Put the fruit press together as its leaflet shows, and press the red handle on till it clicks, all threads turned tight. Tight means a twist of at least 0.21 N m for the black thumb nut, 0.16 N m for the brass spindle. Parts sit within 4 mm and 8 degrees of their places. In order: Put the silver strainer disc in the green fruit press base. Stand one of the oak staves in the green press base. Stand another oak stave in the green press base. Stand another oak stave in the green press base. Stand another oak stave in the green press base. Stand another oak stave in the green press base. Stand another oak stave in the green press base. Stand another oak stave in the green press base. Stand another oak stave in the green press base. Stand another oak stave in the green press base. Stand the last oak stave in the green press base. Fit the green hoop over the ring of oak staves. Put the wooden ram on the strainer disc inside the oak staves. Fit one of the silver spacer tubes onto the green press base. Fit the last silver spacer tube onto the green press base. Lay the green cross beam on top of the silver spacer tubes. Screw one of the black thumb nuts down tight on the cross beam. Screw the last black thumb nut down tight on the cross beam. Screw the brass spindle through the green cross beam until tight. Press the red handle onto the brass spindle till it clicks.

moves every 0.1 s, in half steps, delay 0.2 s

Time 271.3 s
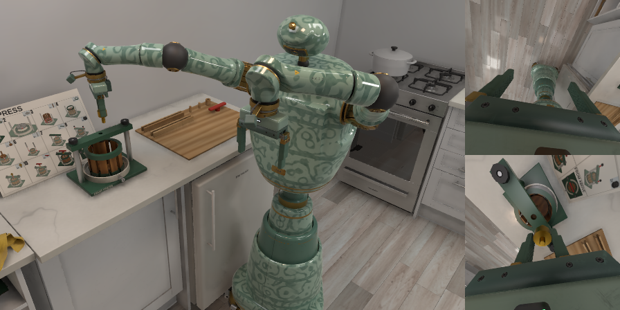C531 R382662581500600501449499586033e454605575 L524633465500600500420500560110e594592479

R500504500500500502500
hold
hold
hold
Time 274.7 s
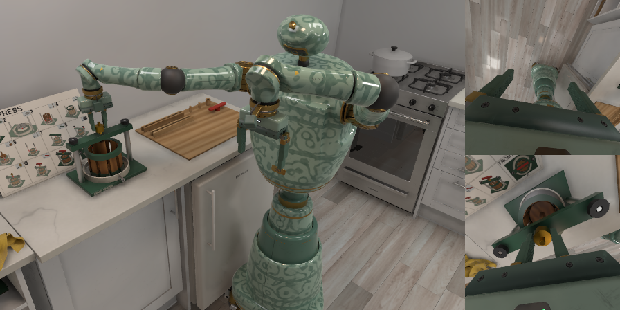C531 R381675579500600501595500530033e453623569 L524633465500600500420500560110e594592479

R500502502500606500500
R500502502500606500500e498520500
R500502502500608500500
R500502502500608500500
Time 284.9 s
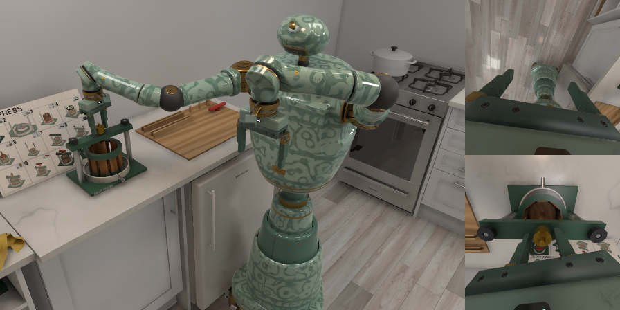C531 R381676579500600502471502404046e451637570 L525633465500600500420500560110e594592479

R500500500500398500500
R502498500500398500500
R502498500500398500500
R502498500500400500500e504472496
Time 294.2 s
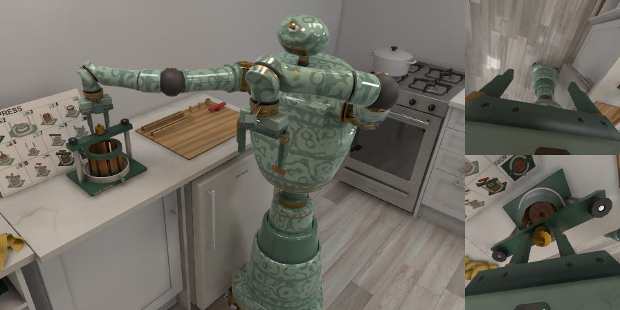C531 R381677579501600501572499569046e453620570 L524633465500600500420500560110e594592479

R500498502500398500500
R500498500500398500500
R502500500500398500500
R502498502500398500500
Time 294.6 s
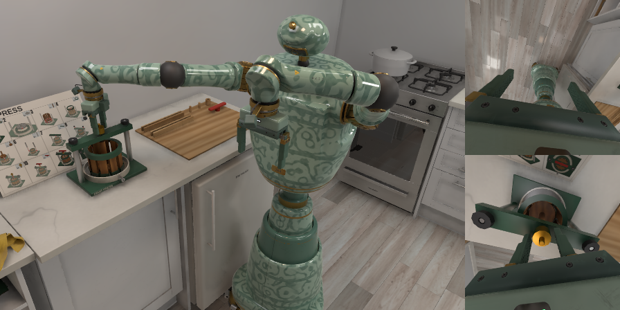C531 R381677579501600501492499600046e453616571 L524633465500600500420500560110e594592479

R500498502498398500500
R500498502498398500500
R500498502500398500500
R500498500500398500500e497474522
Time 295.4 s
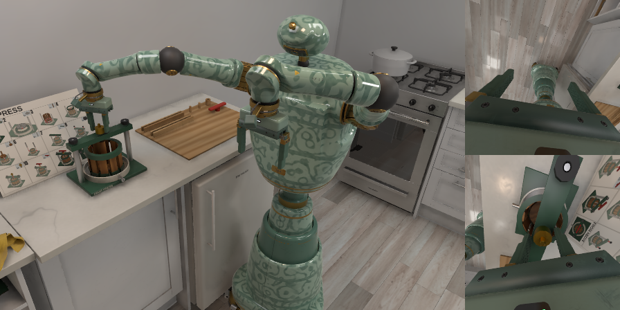C531 R381676579500600501400500502046e452606578 L524633465500600500420500560110e594592479

hold
R500500502500498500500
hold
R502500500500500500460
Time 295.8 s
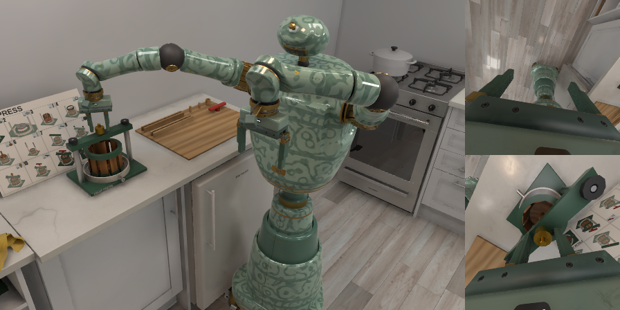C531 R381676579500600502403500476046e452605579 L525633465500600500420500560110e594592479

R502498500500500500460
R500498500500500500462
R502498502
R502498502500526500500
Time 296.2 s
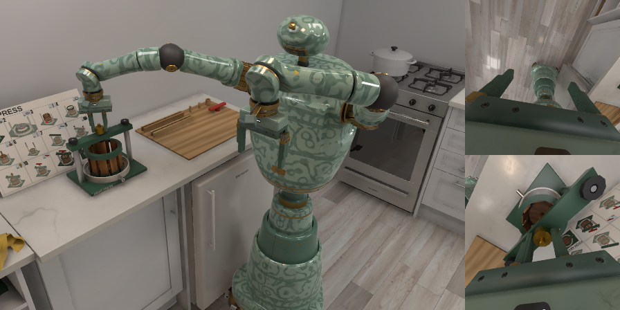C531 R380677579499600502403500476033e452605579 L524633465500600500420500560110e594592479

R502498502500568500500
R502498502500596500500
R502498502500604500500
R502498502500606500500
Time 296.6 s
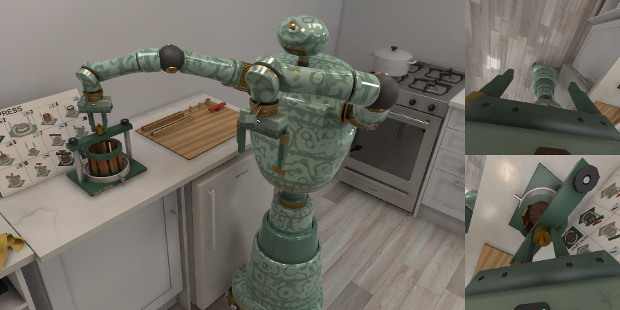C531 R381677579500600502402500520033e452608577 L524633465500600500420500560110e594592479

R502498502500606500500
R502498502500606500500
R502498502500606500500
R502498502500604500500
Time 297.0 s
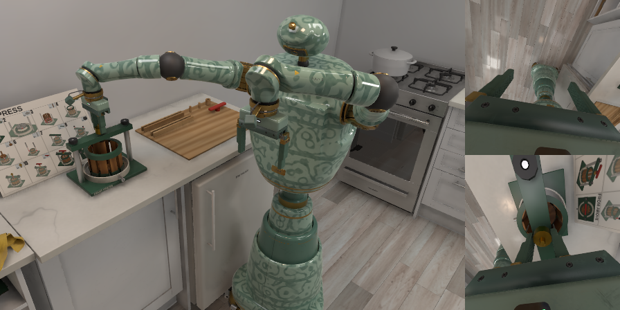C531 R381677579500600501439499579033e453613573 L524633465500600500420500560110e594592479

R502498502500604500500e502516492
R502498502502606500500
R502498502502606500500
R502498502502606500500
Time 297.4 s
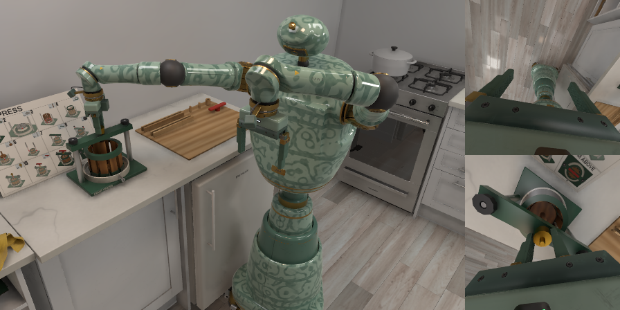C531 R381677579500600501525499597033e453617570 L524633465500600500420500560110e594592479

R502498502502606500500
R502498502502606500500
R502498502502606500500
R502498502502606500500
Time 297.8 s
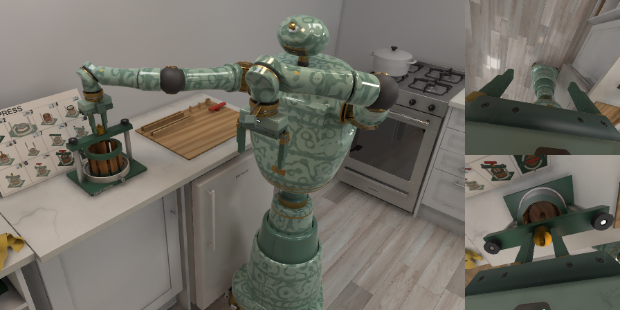C531 R381677579500600501588500548033e453623569 L524633465500600500420500560110e594592479

R502498502502606500500
R502498502502604500500
R502498502502604500500e496518502
R502498502500606500500
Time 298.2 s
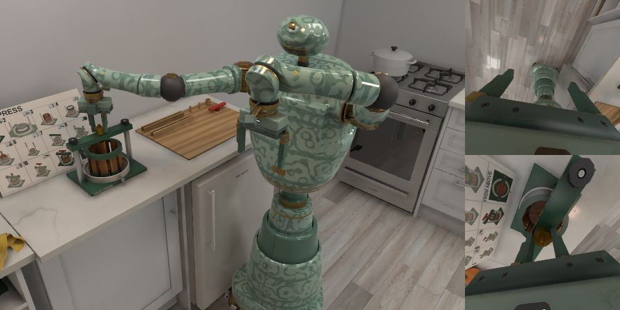C531 R381677579500600501598500479033e452630568 L524633465500600500420500560110e594592479

R502498502500606500500
R502498502500606500500
R502498502500606500500
R502498502500606500500
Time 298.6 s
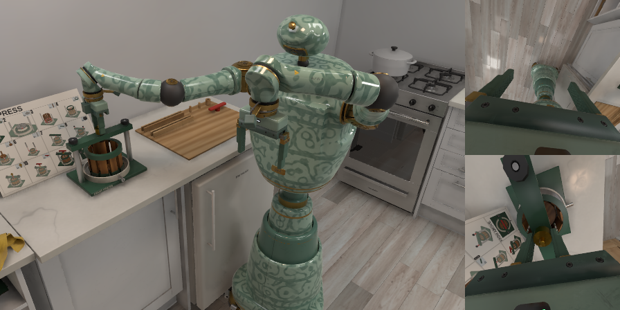C531 R381677579500600501543501410033e452634569 L524633465500600500420500560110e594592479

R502498502500606500500
R502498502500606500500
R502498502500606500500e496514506
R502498502500580500500
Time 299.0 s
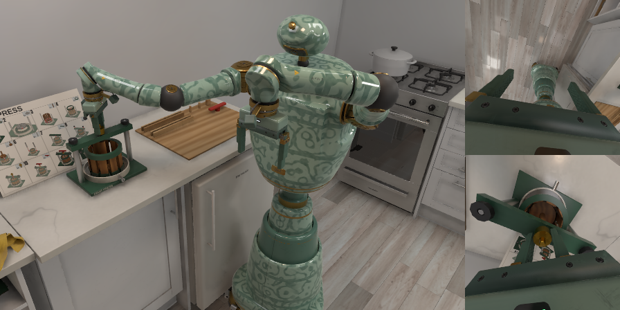C531 R381678579500600501464501407033e451640571 L524633465500600500420500560110e594592479

R502498502500538500500
hold
hold
R502498502500500500513
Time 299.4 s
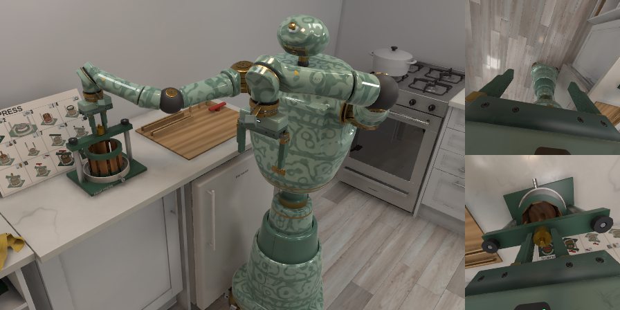C531 R381678579500600501432501427033e451641571 L524633465500600500420500560110e594592479

hold
hold
hold
R500498500500492500500
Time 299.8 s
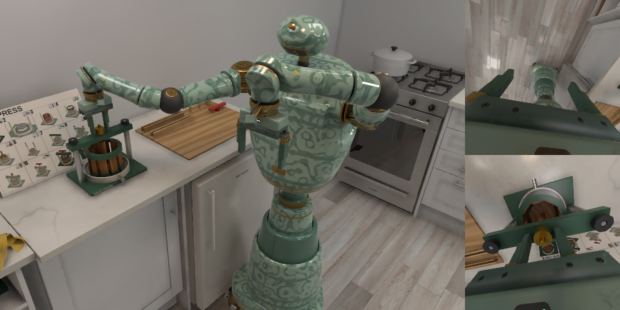C531 R381678579500600501432501427046e450641571 L525633465500600500420500560110e594592479

R502498500500454500500
R502500500500414500500
R502498500500398500500
R502498500500396500500
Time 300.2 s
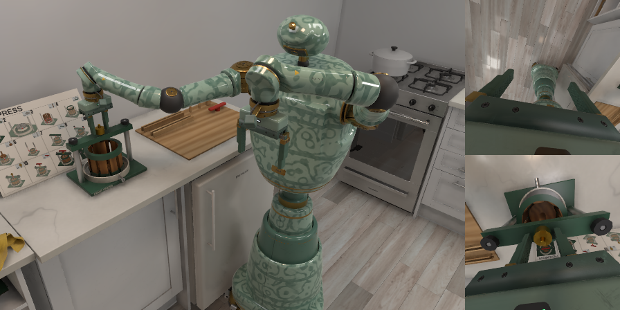C531 R381678579500600501452501412046e451639570 L524633465500600500420500560110e594592479

R500498500500396500500
R500498500500394500500
R502498500502394500500
R502500500502396500500
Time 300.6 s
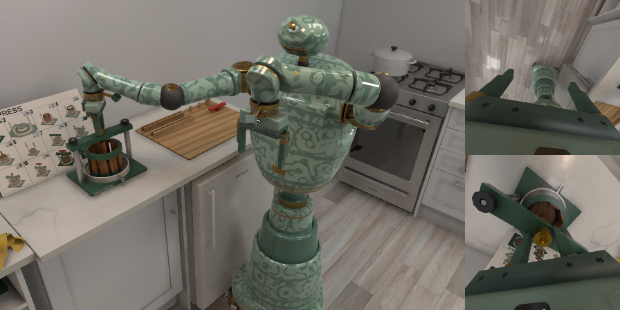C531 R381677579500600501530501405046e452635569 L524633465500600500420500560110e594592479

R502498502500396500500e504472496
R502498502500394500500
R502498500500394500500
R502498500500396500500
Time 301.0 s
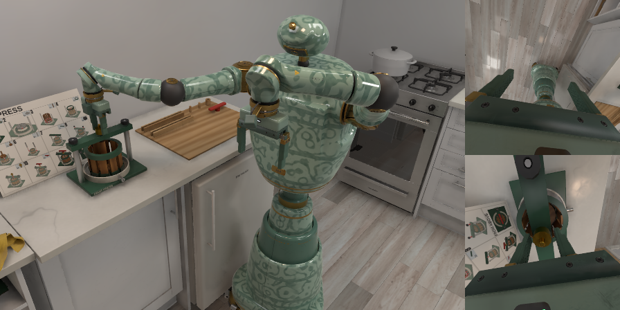C531 R381677579500600501590500456046e453629568 L524633465500600500420500560110e594592479

R500498500500396500500
R502498500500394500500
R502498502500394500500
R502498502500396500500e500470506
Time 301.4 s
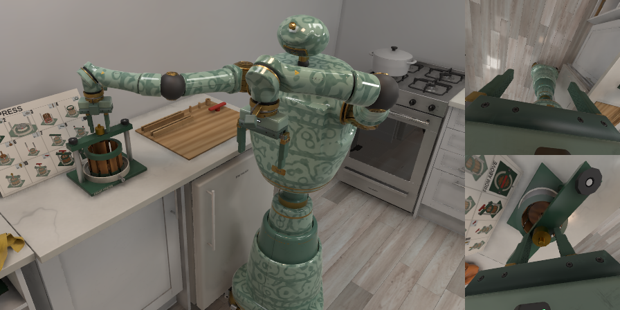C531 R381677579500600501594499535046e453624568 L524633465500600500420500560110e594592479

R500498502500396500500
R500498502500396500500
R502500502500396500500
R502498500500394500500
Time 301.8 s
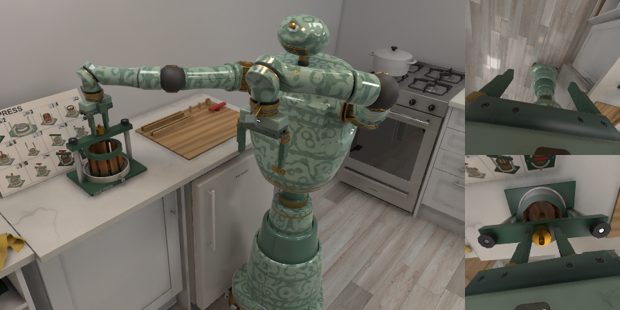C531 R381677579500600501530499595046e453618570 L525633465500600500420500560110e594592479

R500498500500394500500
R500498502498396500500
R500498502498396500500
R500498500500400500500e497474518
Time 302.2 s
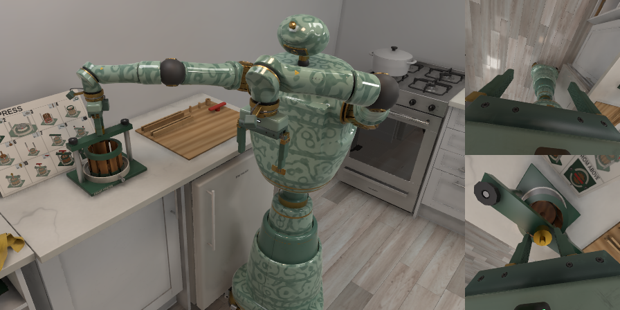C531 R381677579500600501461499592046e453613572 L525633465500600500420500560110e594592479

R500498500500418500500
R502498502500442500500
R502498500500470500500
hold
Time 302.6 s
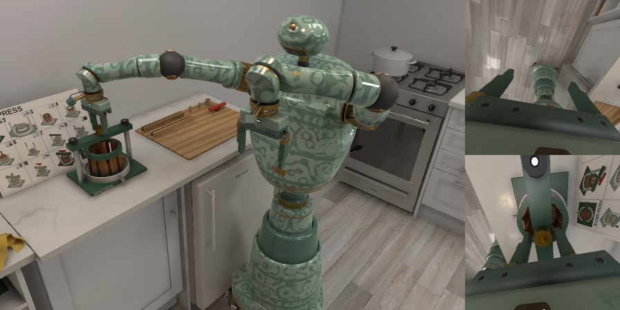C531 R381677579500600501411499546046e452609575 L524633465500600500420500560110e594592479

hold
R500500502500502500460
R500500502500502500460
R500498502500500500462
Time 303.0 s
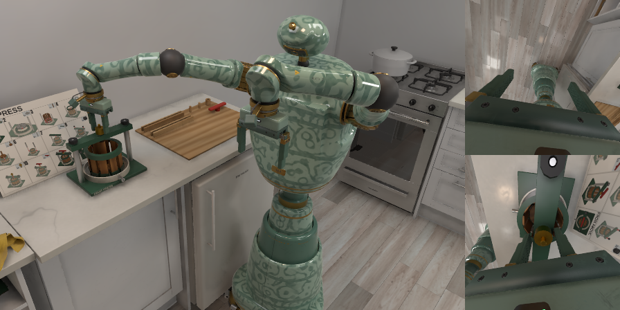C531 R381677579500600501408499539038e452609575 L524633465500600500420500560110e594592479

R502498500
R502498500500508500500
R504498500500544500500
R504500500500580500500
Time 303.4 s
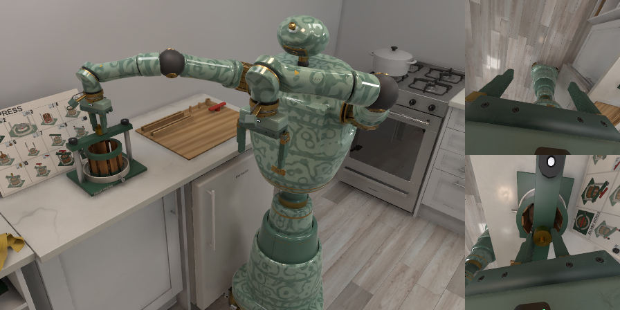C531 R381677579500600502409499541033e452609575 L524633466500600500420500560110e594592479

R504500500500598500500
R502500500500602500500
R502500500500602500500
R502500500500600500500
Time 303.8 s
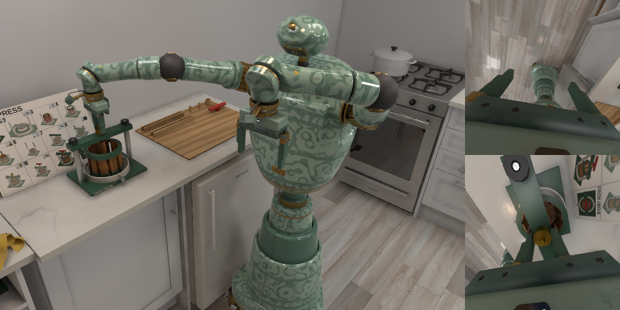C531 R381677579500600501455499589033e453614572 L524633465500600500420500560110e594592479

R502500500500600500500
R502500500500600500500
R502500500500600500500e502516494
R502500502500600500500
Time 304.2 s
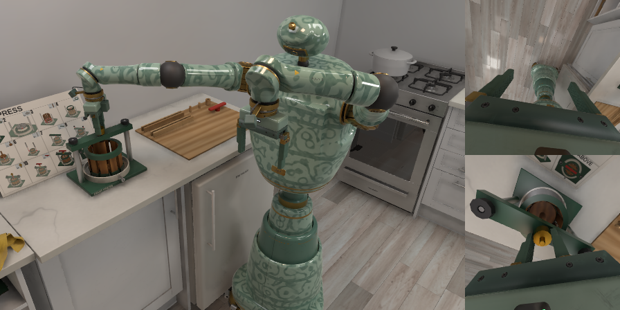C531 R381678579500600501530499595033e453619570 L524633465500600500420500560110e594592479

R502500502500600500500
R502500502502600500500
R502500502502600500500
R502500502502600500500
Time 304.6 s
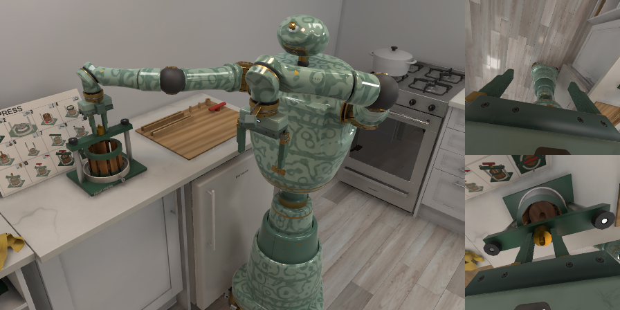C531 R381678579500600501588499547033e453624569 L524633465500600500420500560110e594592479

R502500502502600500500
R504500502502600500500
R504500502502600500500
R504500502502600500500
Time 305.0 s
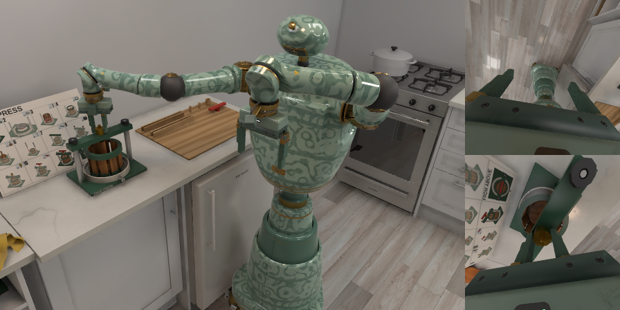C531 R381678579500600501598500482033e453629568 L524633465500600500420500560110e594592479

R504500502502600500500e498518502
R504500502500600500500
R504500502500600500500
R504500502500594500500
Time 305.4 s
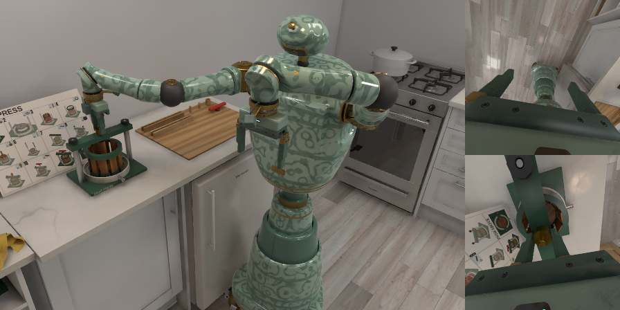C531 R381678579500600501550501414033e452634569 L524633466500600500420500560110e594592479

R504500502500560500500
R502500500502524500500
R502500500
hold
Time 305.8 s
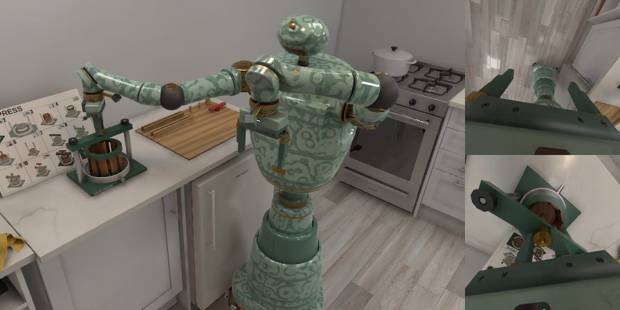C531 R381678579500600501509501400034e452637570 L525633466500600500420500560110e594592479

R502500500500502500517
hold
hold
R500498502
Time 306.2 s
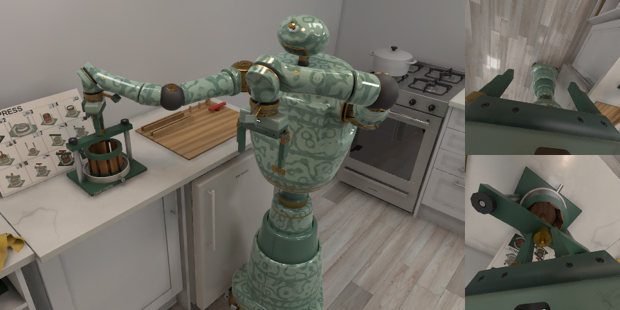C531 R381678579500600501508501400051e452637569 L525633465500600500420500560110e594592479

R500494502
R500478502
R502458504
R511444512
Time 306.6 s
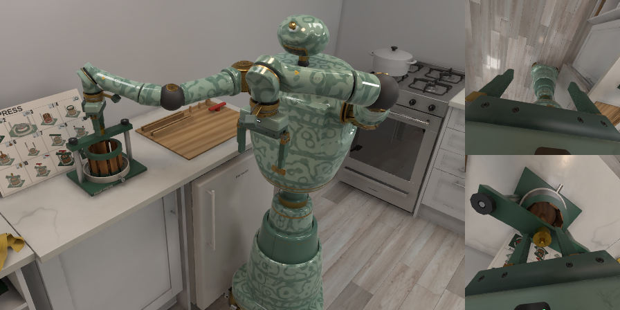C531 R381677579500600502507502400050e451636570 L524633465500600500420500560110e594592479

R519446525500496500494
R534470553500492500500
R551500578500488500500
R560516589500486498500e525492473
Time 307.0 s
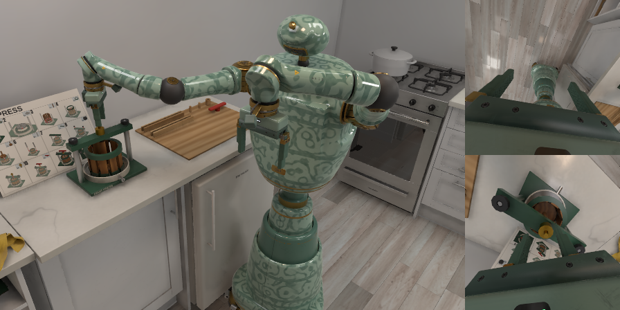C531 R384666583500600501509501400044e453629567 L525633465500600500420500560110e594592479

R564520593502486498500e515486483
R564520593502486498500
R564520593502486498500
R562520591502486498500
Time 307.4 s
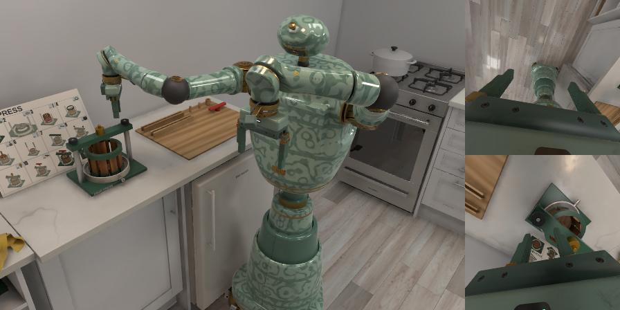C531 R399670605500600501521501402044e457627563 L524633465500600500420500560110e594592479

R562518591502486500500
R562520593502486500500
R562520595502488498500
R562520593502488498500e474482537
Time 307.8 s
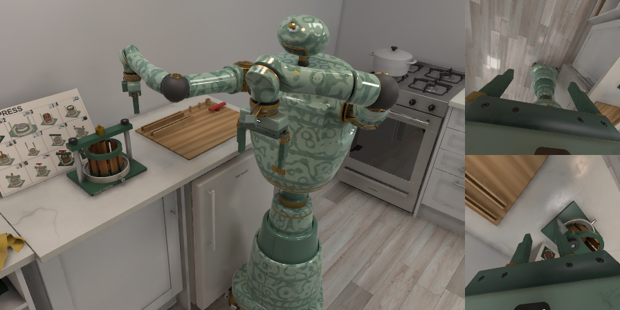C531 R411674622499600501530501405044e455625566 L524633465500600500420500560110e594592479

R562518593502486498500
R562518593502486500500
R562518593502486500500
R564520593502486500500
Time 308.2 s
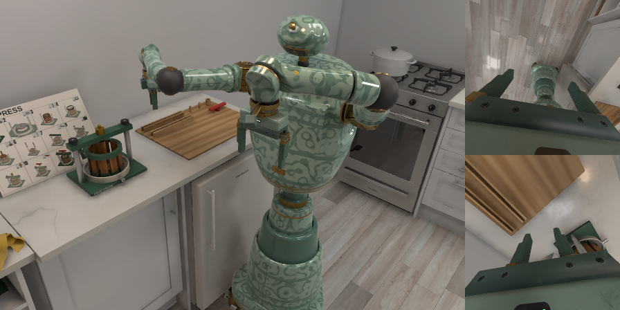C531 R426679644500600501540501409044e449621575 L525633465500600500420500560110e594592479

R562520593502486500500
R562518593502486498500
R562518593502486498500
R562518593502486500500e480486599
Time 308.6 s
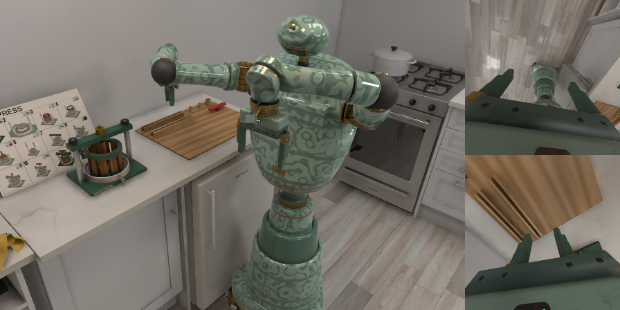C531 R438682662500600500549500413044e442619592 L525633465500600500420500560110e594592479

R562518595502486500500
R562518595502488500500
R562520593502488500500
R562520593502486500500
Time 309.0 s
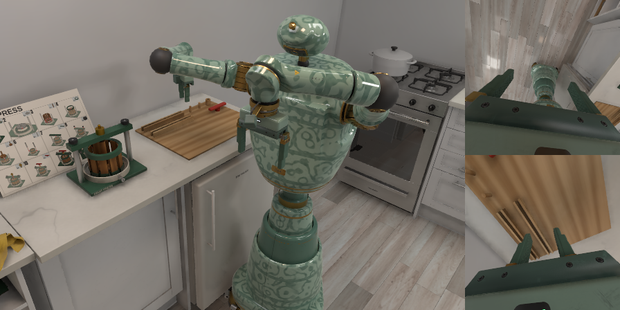C531 R452686682501600500558500418044e438617615 L525633466500600500420500560110e594592479

R562518593502486500500
R562518593502486500500
R562518593502486500500
R562520595502486500500
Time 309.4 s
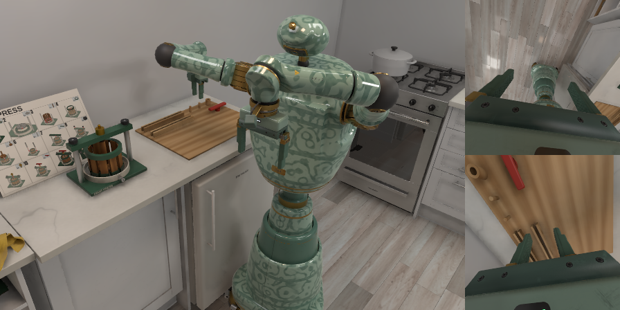C531 R467691704501600500567499426044e441621638 L525633466500600500420500560110e594592479

R562526593502486500500
R556542584502488502500
R547554570504490502500
R530556545504494500500
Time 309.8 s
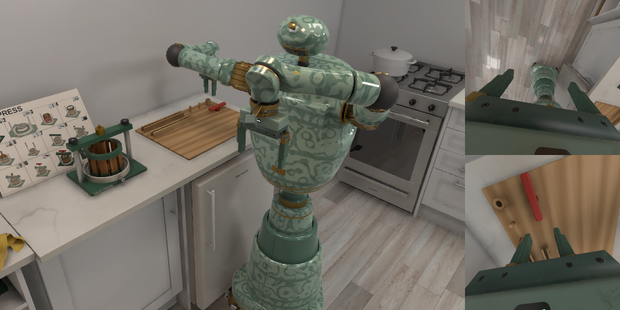C531 R478696721501600499573499432044e450629659 L525633466500600500420500560110e594592479

R515548521
R504526508
hold
hold
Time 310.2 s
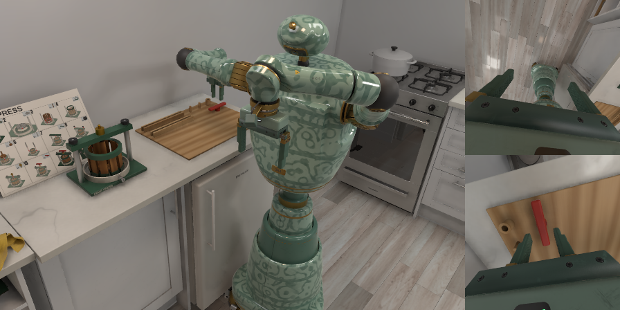C531 R484708729501600500576500435044e455634665 L525633466500600500420500560110e594592479

hold
R502520500500500500500
R500540500
R500546500
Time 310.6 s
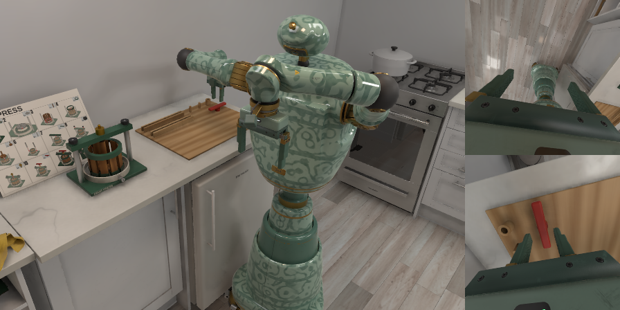C531 R484711729501600501576500435044e455634666 L525633465500600500420500560110e594592479

R500542500
R502524500
R500506500
hold
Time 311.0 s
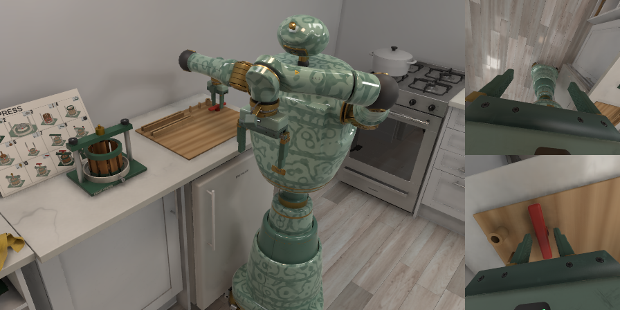C531 R484718730501600500576500435044e456636667 L525633466500600500420500560110e594592479

R500500500500500500460
R500500500500500500460
R500500500500500500461
hold
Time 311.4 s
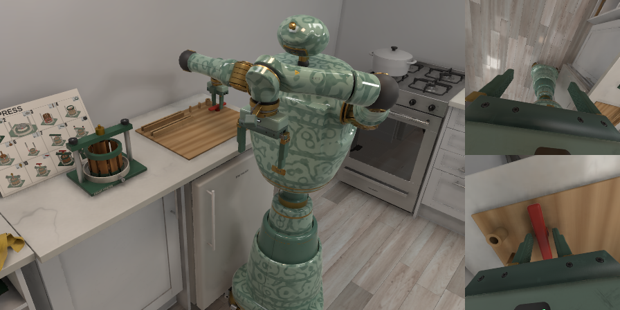C531 R484718729501600501576500435021e456636667 L525633466500600500420500560110e594592479

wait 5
R500500500
hold
hold
R498480498
R496458494
R485438477
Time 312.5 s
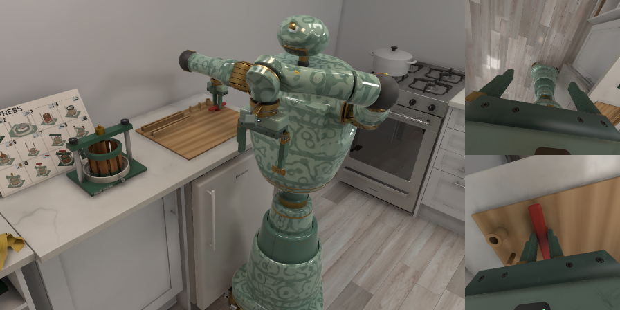C531 R483715729501600501576500435021e456636667 L525633466500600500420500560110e594592479

R470428455
R457438434
R448456420
R444466414
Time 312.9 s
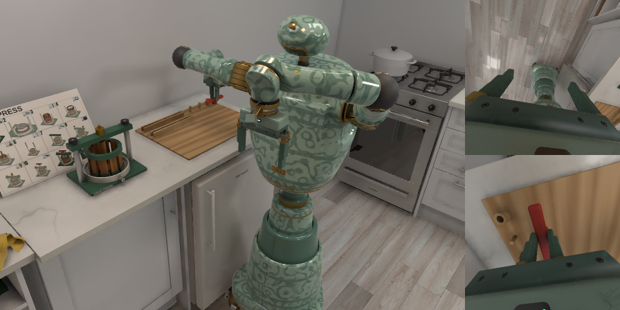C531 R477703720500600501576501435021e448628656 L525633466500600500420500560110e594592479

R442470412
R442472412
R442472412
R444472412498502500500
